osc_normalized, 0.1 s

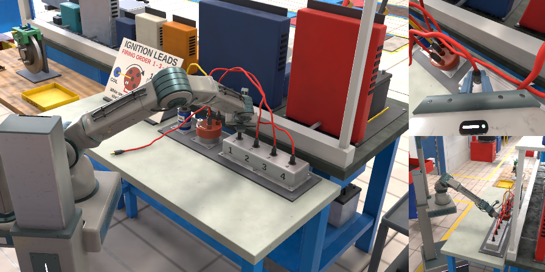R 449 -530 140, 71 0 -70, 0 -100 0, 17. Base. Camera -1117 -479 983, 87 5 -49, 6 -100 1

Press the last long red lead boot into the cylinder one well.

[0.000, -0.001, -0.029, 0.000, 0.000, 0.000, 0.99, 0.000, 0.000, 0.000]
